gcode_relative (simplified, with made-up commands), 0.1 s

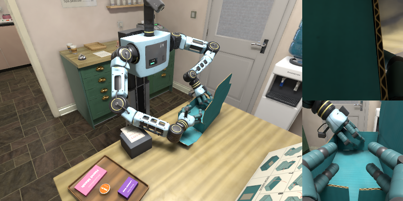R 463 -64 95, -13 99 -3, 99 13 1, 43, tips 18 -30 131, 19 29 131, -19 29 131, -19 -30 131. L 457 136 43, 70 10 -71, -14 99 0, 14, tips 19 15 130, 19 -15 130, -19 -13 130, -19 13 130. Base. Camera 812 -763 663, -58 60 -55, 72 70 -1

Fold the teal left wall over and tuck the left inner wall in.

T1 G91 G1 X0.0 Y0.0 Z0.0 A0.0 B0.0 C0.0 S43.9
T2 G91 G1 X0.2 Y0.2 Z-1.1 A0.1 B-0.7 C0.0 S0.0
